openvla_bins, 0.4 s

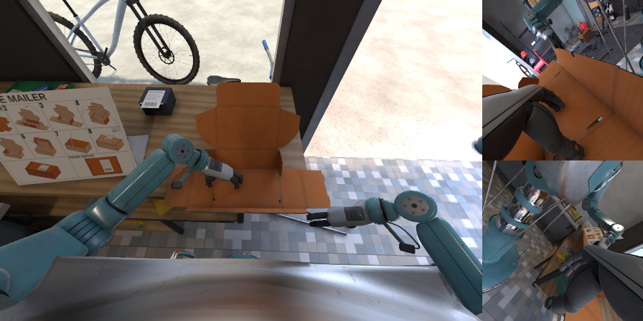R 252 189 555, -14 41 90, -99 -7 -13, 56, tips 15 11 124, 21 82 125, 4 82 125. L -61 85 631, 1 53 85, -100 -1 2, 78, tips 15 1 124, 21 -92 125, 4 -93 125. Base. Head 1 57. Camera 593, 0 -54 -84

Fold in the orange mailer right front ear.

109 92 145 127 130 127 149 128 128 128 128 128 128 128 128 128 128 128 128 128 128 128 203 128 128 128 128 128 128 128 128 128 128 128 128 128 128
